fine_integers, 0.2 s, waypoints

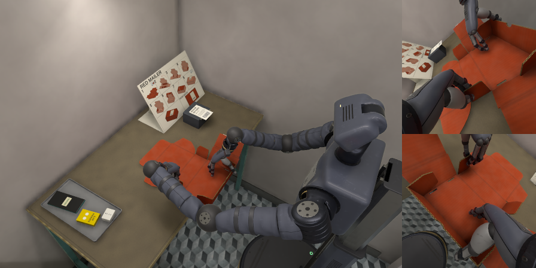R 473 -12 863, -43 9 -90, 87 32 -38, 96, tips 16 -11 123, 21 103 125, 4 106 125, -13 108 121, -28 104 102. L 642 159 869, -3 0 -100, -1 100 0, 0, tips 15 -44 124, 23 -55 125, 4 -56 126, -12 -50 122, -28 -52 109. Base. Camera 135 765 2019, 36 -59 -73, -84 -54 2
47345,-1212,86263,-16048,-21859,2580,9600,1554,-1125,12276,2122,10338,12500,426,10641,12532,-1273,10750,12132,-2800,10450,10202,64178,15889,86851,192,-31147,-24,0,1546,-4353,12373,2259,-5539,12549,387,-5577,12551,-1240,-5028,12193,-2787,-5229,10917,0,0,0

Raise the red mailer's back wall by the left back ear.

47164,-1362,85130,-15906,-21628,2917,9600,1304,-733,12330,2129,10558,12424,316,11005,12519,-1383,10689,12208,-2835,10466,10224,63600,15888,87346,203,-32585,-31,0,2046,-8053,10073,1959,-3138,11349,524,-4313,11867,-1238,-5071,12188,-2777,-5211,10916,-6,0,-3
